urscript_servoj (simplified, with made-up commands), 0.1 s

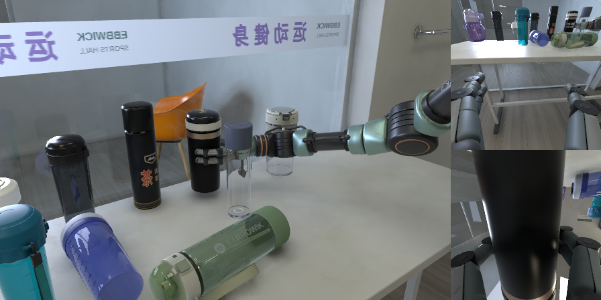R joints 9 42 59 -32 43 -21, 634 -499 134, 94 34 0, -34 94 0, 73, tips 0 -46 145, 12 43 147, -12 44 147. L joints -11 38 72 134 -62 -26, 465 335 17, 62 -77 -17, -78 -62 -4, 126, tips 0 75 145, 12 -74 147, -12 -74 147. Torso joints 665. Camera 381 329 471, 20 -91 -37, -98 -21 -2
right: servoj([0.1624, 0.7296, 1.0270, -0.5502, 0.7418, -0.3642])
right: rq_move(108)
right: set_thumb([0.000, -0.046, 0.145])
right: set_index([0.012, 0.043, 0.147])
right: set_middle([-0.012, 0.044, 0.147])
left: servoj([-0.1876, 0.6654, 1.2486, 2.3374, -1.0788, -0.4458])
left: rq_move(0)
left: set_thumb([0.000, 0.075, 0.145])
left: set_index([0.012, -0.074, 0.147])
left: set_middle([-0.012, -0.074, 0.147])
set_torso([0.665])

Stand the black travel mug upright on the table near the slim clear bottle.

right: servoj([0.1978, 0.7054, 0.9561, -0.5923, 0.7840, -0.3797])
right: rq_move(138)
right: set_thumb([0.000, -0.016, 0.141])
right: set_index([0.012, 0.016, 0.142])
right: set_middle([-0.012, 0.014, 0.141])
left: servoj([-0.1870, 0.6650, 1.2471, 2.3375, -1.0797, -0.4463])
